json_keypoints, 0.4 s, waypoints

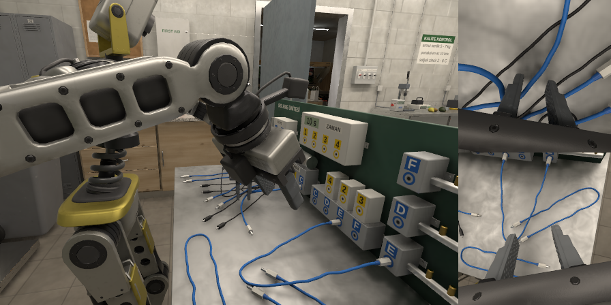R 342 -394 286, 53 25 -81, 42 -91 0, 45. L 424 96 23, -1 -8 -100, -99 17 0, 30. Base. Camera 198 -696 445, 20 94 -29, 98 -20 1
{"right": {"points": [278.3, -423.8, 383.3, 328.0, -364.7, 285.8, 355.6, -424.0, 285.9]}, "left": {"points": [425.9, 106.1, 142.1, 399.6, 100.6, 22.5, 449.4, 92.2, 22.6]}, "base": [0.0, 0.0, 0.000]}

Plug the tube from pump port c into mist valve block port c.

{"right": {"points": [278.1, -423.6, 383.5, 327.8, -364.5, 286.0, 355.4, -423.8, 286.0]}, "left": {"points": [426.5, 107.0, 197.4, 394.4, 89.1, 79.5, 451.8, 80.8, 79.4]}, "base": [-0.1, 0.0, 0.000]}
